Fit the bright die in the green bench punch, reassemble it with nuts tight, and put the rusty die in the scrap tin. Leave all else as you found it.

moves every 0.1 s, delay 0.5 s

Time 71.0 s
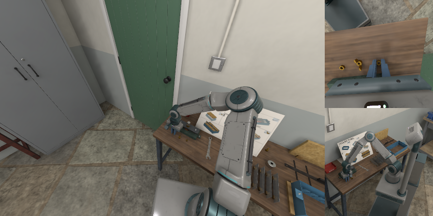C542 R522677371500600500422500562012e576564327

R500493500
R500485500500502501500
R502474500500513501500
R505466501500527500500
R509459502500538499500
R515457504500545500538e496470474
R525461507500548500500e500474474
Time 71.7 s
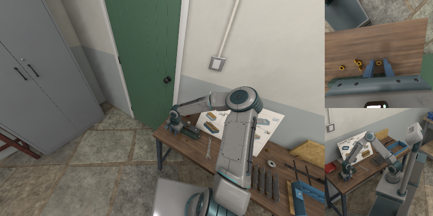C542 R522676371500600500422500562026e576564326

R534468509499548500500
R540478510499547500500
R543486511500546500500
R539498509500542500500
R529509508500535500500
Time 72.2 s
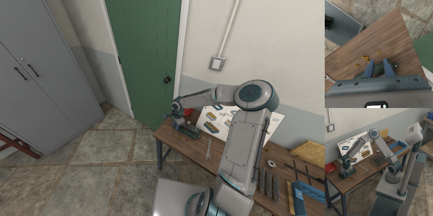C542 R526658372500600501462499592038e575551316

R516523504499520500500
R506532502500507500500
R500533500
R499528499e504513513
R500519499
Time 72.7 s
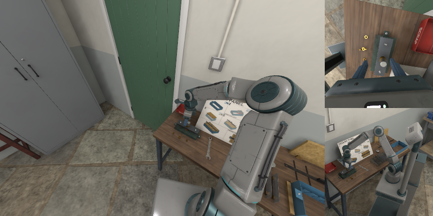C542 R545648377500600501542500591064e575544307

R501512500500500500460
R500505500500500500460
R499502500500500500460
R499502500500500500490
R499502500500500500490
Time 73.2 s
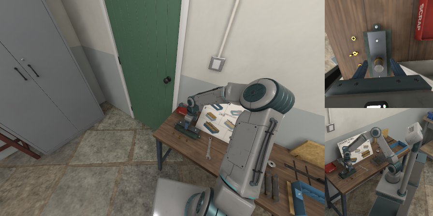C542 R549662378500600500558500581064e576549313

R499502500500500500490
hold
hold
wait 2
R499498500
R499493500
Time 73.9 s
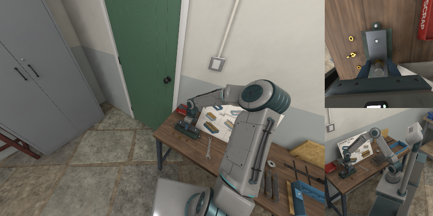C542 R550665378500600500558500581048e576551315

R499484500
R500477497
R500478481
R498484461
R498489444
R498497436
R498507433
R498516437e491486476
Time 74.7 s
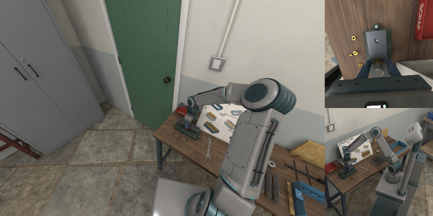C542 R550660376500600500558500581048e576548312

R499525452
R500531470
R499527486
R499519495
R500511499
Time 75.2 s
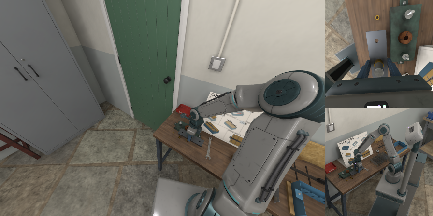C542 R548660347500600501558499581048e571535295

R500508500
R500505500
R500504499
hold
hold
